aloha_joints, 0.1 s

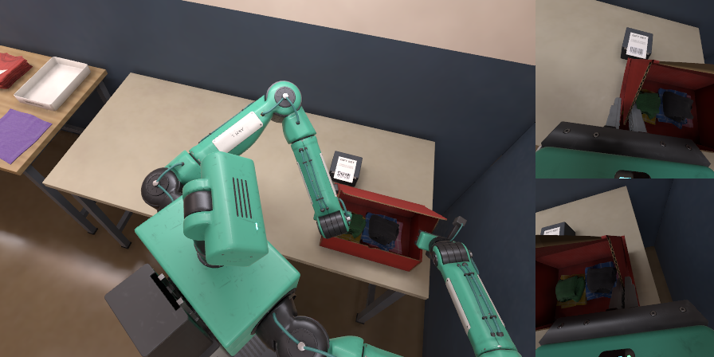R joints 104 65 -119 111 73 -35 27, 638 -308 1015, 55 32 -77, 46 -89 -4, 2. L joints 106 -2 -115 113 71 -93 148, 482 -31 1013, 55 32 -77, 52 -85 2, 14. Torso joints 693. Base. Camera -42 -256 2019, 38 39 -84, 73 -68 1
[1.842, -0.041, -2.002, 1.969, 1.245, -1.630, 2.579, 0.13, 1.808, 1.136, -2.069, 1.933, 1.281, -0.612, 0.480, 0.02, 0.693, 0.000, 0.000, 0.000]

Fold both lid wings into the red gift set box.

[1.856, -0.053, -1.973, 1.982, 1.272, -1.655, 2.592, 0.13, 1.805, 1.140, -2.068, 1.933, 1.285, -0.602, 0.477, 0.00, 0.693, 0.000, 0.000, 0.000]
